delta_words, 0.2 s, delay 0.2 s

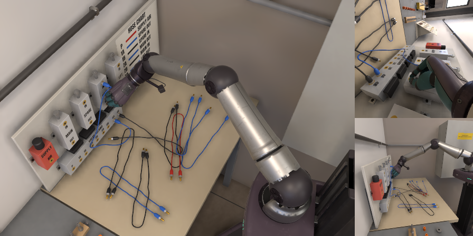R -261 1084 876, -68 70 24, -33 -1 -94, 0, tips 15 40 123, 17 52 126, 7 44 68, -10 41 60, -21 40 55. Base. Camera 1280, 0 80 59, 100 0 0

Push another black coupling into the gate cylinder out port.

R right 0 tipaway 0t500504499i500496499m500500501r500500500l501500501
